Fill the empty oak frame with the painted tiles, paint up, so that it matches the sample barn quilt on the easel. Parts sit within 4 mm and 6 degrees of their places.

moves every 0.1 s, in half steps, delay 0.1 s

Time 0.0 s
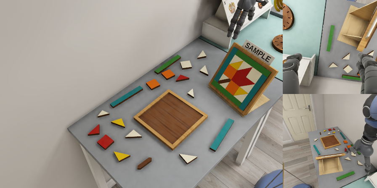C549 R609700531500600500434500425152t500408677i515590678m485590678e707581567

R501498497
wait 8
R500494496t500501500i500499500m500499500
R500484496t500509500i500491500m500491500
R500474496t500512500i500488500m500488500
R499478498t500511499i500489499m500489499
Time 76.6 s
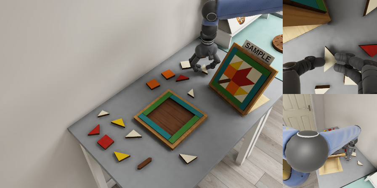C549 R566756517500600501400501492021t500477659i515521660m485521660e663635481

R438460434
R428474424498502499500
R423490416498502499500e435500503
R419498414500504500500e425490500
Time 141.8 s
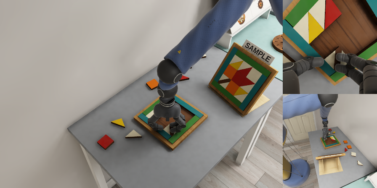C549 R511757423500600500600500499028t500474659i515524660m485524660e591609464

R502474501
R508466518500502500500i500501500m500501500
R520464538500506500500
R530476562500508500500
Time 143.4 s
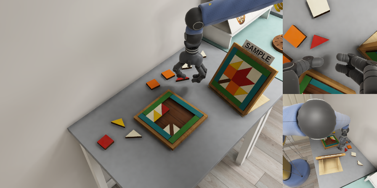C549 R546750497500600500595500468030t500473659i515525660m485525660e644620479

R550496608502514501500e521512503
R551496610503514499500e515508501
R553496611503512499500e508512502
R553500611503512499500
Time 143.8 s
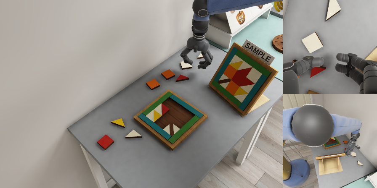C549 R557749522500600500591500458030t500473659i515525660m485525660e650622480

R551504610503514499500e499542506
R545512596503512499500e492546507
R538518576503510499500
R523512554503508499500
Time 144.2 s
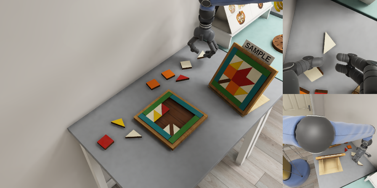C549 R568752545500600500587500450030t500473659i515525660m485525660e651628481

R515506535
R507500516503502499500
hold
hold
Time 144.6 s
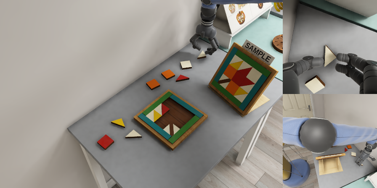C549 R572754552501600500585500447030t500473659i515525660m485525660e648631481

hold
hold
hold
R498496495
hold
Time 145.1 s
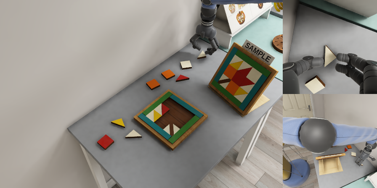C549 R571754552501600501585500447030t500473659i515525660m485525660e648631481

hold
hold
R500508496
R500520496501500503500
R500524496
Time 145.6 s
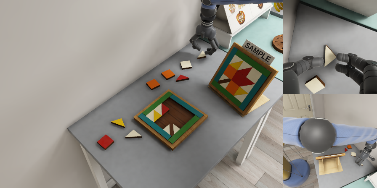C549 R571755552501600501585500447030t500473659i515525660m485525660e648631481

R501520498
R499514497
R498508495
R500502496
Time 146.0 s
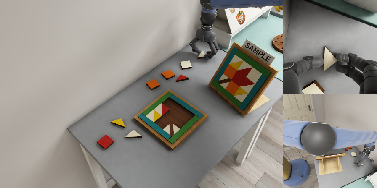C549 R571760552500600501585501447030t500473659i515525660m485525660e649634482

hold
hold
hold
Rt500505500i500496500m500496500
Rt500506500i500495500m500495500
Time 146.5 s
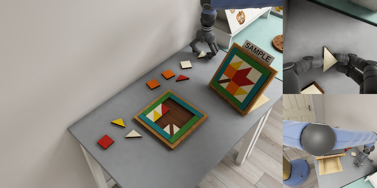C549 R571761552499600501585501447030t500473659i515525660m485525660e649635482

Ri500495500m500495500
Rt500503500i500495500m500495500
R499496497t500498500i500499500m500499500
R499496497t500500499i500498499m500498499
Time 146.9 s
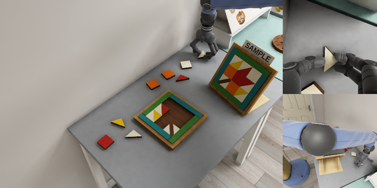C549 R571761552499600501585501447021t500477659i515521661m485521661e649635482

Rt500502497i500498498m500498498
Rt500503498
Rt500504499i500497499m500497499
Rt500504499
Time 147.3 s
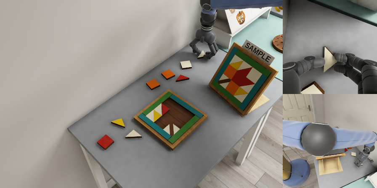C549 R571761552499600501585501447021t500477658i515520660m485520660e649635482

hold
hold
hold
R499486497
R498476495500498500500
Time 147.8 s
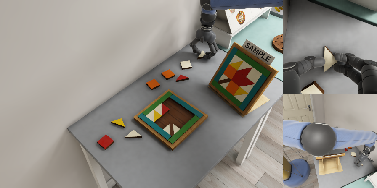C549 R571761552499600501585501447021t500477659i515520660m485520660e649635482

R487466477500496500500
R474460456500494500500
R460458435500490500500
R451460414498488499500
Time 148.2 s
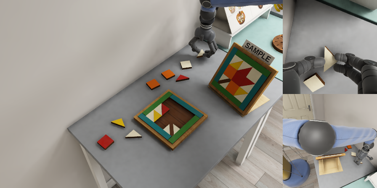C549 R568755547499600501586501450021t500477659i515520660m485520660e650631481

R447476398498486499500e488482498
R444488387498484499500e485488499
R446496382498482499500e482494499
R450496379497482501500e487496499
